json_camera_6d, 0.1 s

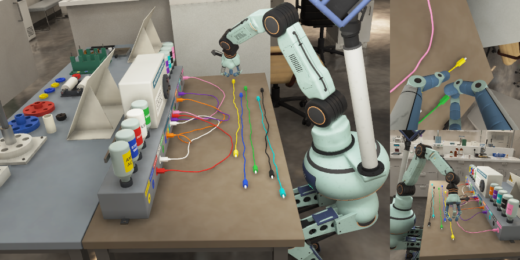R 182 -289 1964, 11 45 89, 84 -51 16, 18, tips 0 -19 146, -10 -6 127, -17 10 147. Base. Camera 767, -9 -88 -47
{"arm": {"position": [0.182, -0.289, 1.964], "rotation": [-0.526, -0.729, 0.438, 0.843, -0.514, 0.157], "gripper": 0.018, "thumb": [0.000, -0.019, 0.146], "index": [-0.010, -0.006, 0.127], "middle": [-0.017, 0.010, 0.147]}, "base": [0.000, 0.000, 0.000]}

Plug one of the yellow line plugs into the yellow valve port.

{"arm": {"position": [0.195, -0.301, 2.000], "rotation": [-0.460, -0.769, 0.444, 0.878, -0.468, 0.099], "gripper": 0.018, "thumb": [0.000, -0.019, 0.146], "index": [-0.010, -0.006, 0.128], "middle": [-0.016, 0.010, 0.146]}, "base": [0.000, 0.000, 0.000]}
